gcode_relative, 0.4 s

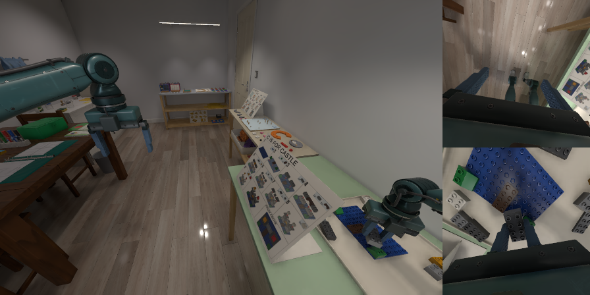R 297 -570 68, 0 0 -100, -66 -76 0, 30. L 533 184 345, 0 0 -100, 0 -100 0, 110. Base. Camera 118 -17 570, 85 -16 -51, -19 -98 0

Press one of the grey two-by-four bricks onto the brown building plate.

T1 G91 G1 X41.7 Y-29.9 Z0.4 A-0.2 B0.0 C15.7 S0.0
